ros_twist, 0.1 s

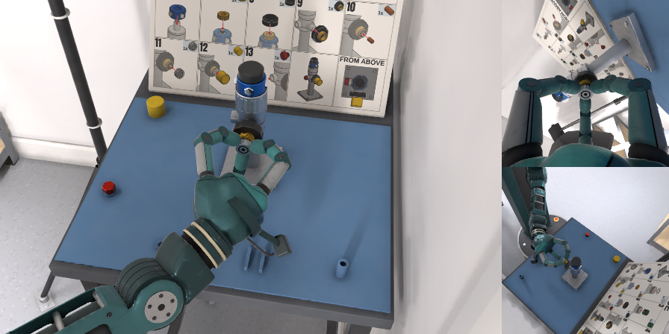R 507 -229 101, 100 5 -1, -5 94 -35, 19, tips 0 -17 135, 15 9 136, -16 9 137. Base. Camera 14 -358 613, 65 16 -74, 23 -97 -1

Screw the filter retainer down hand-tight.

twist: {linear: {x: 0.000, y: 0.000, z: 0.000}, angular: {x: -1.61, y: -0.09, z: -0.01}}
gripper: {position: 0.023}
thumb: {thumb_x: 0.000, thumb_y: -0.016, thumb_z: 0.001}
index: {index_x: 0.014, index_y: 0.007, index_z: -0.004}
middle: {middle_x: -0.012, middle_y: 0.004, middle_z: -0.003}
cmd_vel: {linear: {x: 0.000, y: 0.000}, angular: {z: 0.00}}
